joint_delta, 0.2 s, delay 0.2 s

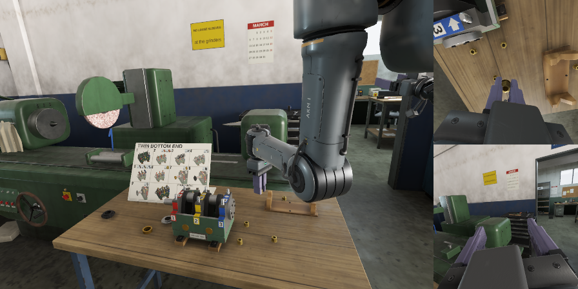R joints 20 54 -64 125 55 -19 23, 535 -207 1333, 97 16 19, 15 -98 10, 80. L joints -1 -3 15 96 -27 -96 61, 412 296 970, -1 0 -100, 75 -66 -1, 16. Torso joints 677. Base. Camera -355 419 1370, 96 3 -28, 2 -100 -5

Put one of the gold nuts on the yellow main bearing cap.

R500500500500500499499500 L523490648527520460563484
